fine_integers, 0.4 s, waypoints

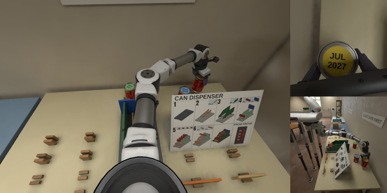R 827 -426 134, 9 -37 -93, -97 -25 1, 75. Base. Head -5 48. Camera 249 -7 649, 67 -6 -74, -9 -100 0
82691,-42599,13393,22709,-17490,4340,7467,0,0,0,-890,8376

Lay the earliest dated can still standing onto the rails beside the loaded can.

78080,-42517,22601,22693,-17494,4369,6465,-11,-11,0,-902,8377
